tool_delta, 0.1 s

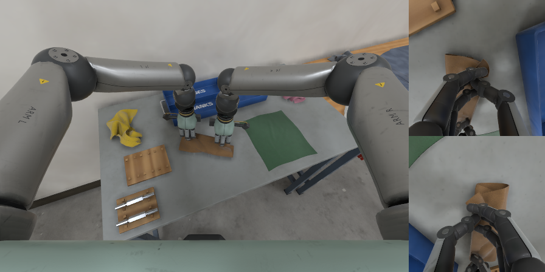R 77 634 430, 0 100 1, -9 1 -100, 0, tips 0 -3 142, 23 -8 139, 0 13 147, -23 -1 143. L -67 635 462, 0 100 1, 10 -1 99, 0, tips 0 -2 139, 23 9 139, 0 -14 148, -23 2 143. Base. Head 0 54. Camera 680, 0 82 58, 100 0 0

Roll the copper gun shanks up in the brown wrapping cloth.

R500494505504500500500t500522484i500501500m500477491r500494496 L503507505496500500500t500482488i500500500m500525489r500508496 B500500500 E499500
